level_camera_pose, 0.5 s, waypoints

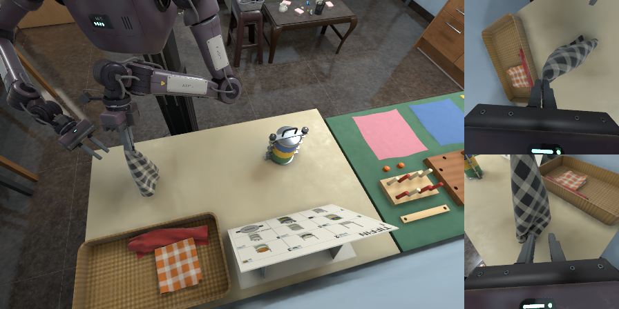R -466 685 406, 70 59 -40, -47 -4 -88, 24. L -309 563 361, -2 89 -46, 14 46 88, 2. Base. Camera 844, 1 86 51, 100 -1 0
R384671352570559460453496412024 L423641340498589454514546588002 B500500500

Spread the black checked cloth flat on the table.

R384669349576545452448497415024 L421625332497584445528553580000
